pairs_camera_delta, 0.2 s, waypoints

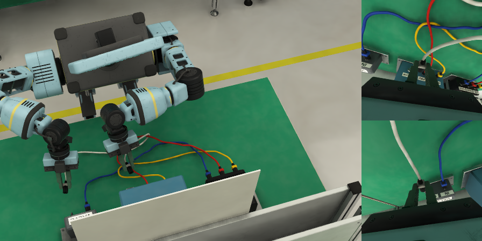R -400 222 1803, 4 88 47, 100 -7 6, 18. L -185 161 1843, 20 85 49, 89 -37 26, 18. Base. Camera 1712, 1 -57 -82

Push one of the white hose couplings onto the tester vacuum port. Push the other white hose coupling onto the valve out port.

R: position x=+19 y=+28 z=+11 rotation rx=-0.1 ry=-4.7 rz=-6.5 grip=-18 | L: position x=-13 y=+41 z=+3 rotation rx=-0.7 ry=+3.6 rz=+5.1 grip=-18 | base forward=+0 left=+0 turn_left=+0.0
